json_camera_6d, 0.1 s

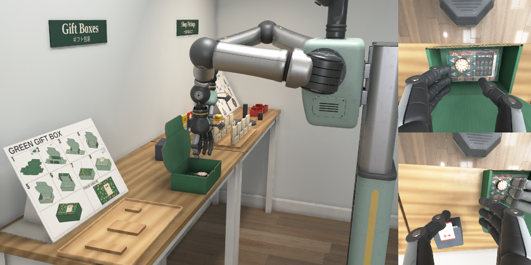R 36 -35 1881, -3 99 17, -21 16 -96, 54, tips 0 -37 145, 23 35 147, 0 35 146, -23 35 147. L 5 80 1725, 0 97 25, -40 23 -89, 52, tips 0 36 145, 23 -34 147, 0 -34 147, -23 -35 146. Base. Camera 1408, 2 -97 -25
{"right": {"position": [0.036, -0.035, 1.881], "rotation": [0.977, 0.063, -0.206, -0.213, 0.157, -0.964], "gripper": 0.054, "thumb": [0.000, -0.037, 0.145], "index": [0.023, 0.035, 0.147], "middle": [0.000, 0.035, 0.146], "ring": [-0.023, 0.035, 0.147]}, "left": {"position": [0.005, 0.080, 1.725], "rotation": [0.915, 0.099, -0.390, -0.403, 0.233, -0.885], "gripper": 0.052, "thumb": [0.000, 0.036, 0.145], "index": [0.023, -0.034, 0.147], "middle": [0.000, -0.034, 0.147], "ring": [-0.023, -0.035, 0.146]}, "base": [0.000, 0.000, 0.000]}

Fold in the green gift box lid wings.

{"right": {"position": [0.023, -0.038, 1.852], "rotation": [0.999, -0.006, -0.045, -0.043, 0.170, -0.985], "gripper": 0.055, "thumb": [0.000, -0.037, 0.144], "index": [0.023, 0.036, 0.147], "middle": [0.000, 0.036, 0.146], "ring": [-0.023, 0.035, 0.147]}, "left": {"position": [-0.009, 0.044, 1.691], "rotation": [0.835, 0.094, -0.542, -0.548, 0.227, -0.805], "gripper": 0.055, "thumb": [0.000, 0.037, 0.145], "index": [0.023, -0.036, 0.147], "middle": [0.000, -0.035, 0.147], "ring": [-0.023, -0.036, 0.146]}, "base": [0.000, 0.000, 0.000]}
